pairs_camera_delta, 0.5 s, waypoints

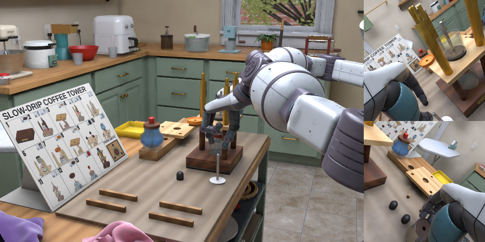R 187 -7 1629, 1 96 29, -100 0 5, 41, tips 22 27 153, 34 88 155, 9 88 154. L 107 59 1204, -8 94 34, 83 26 -50, 11, tips 22 -36 153, 23 -80 154, 8 -55 93. Base. Camera 559, 0 -96 -30

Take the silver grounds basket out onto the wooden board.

R: position x=+0 y=+8 z=+2 rotation rx=+0.1 ry=-0.1 rz=+0.1 grip=-15 thumb thumb_x=+2 thumb_y=+10 thumb_z=-1 index index_x=-1 index_y=-6 index_z=-1 middle middle_x=+0 middle_y=-4 middle_z=-1 | L: grip=+1 thumb thumb_x=+0 thumb_y=+0 thumb_z=+0 index index_x=+0 index_y=+0 index_z=+0 middle middle_x=+0 middle_y=+0 middle_z=+0 | base forward=+0 left=+0 turn_left=+0.0
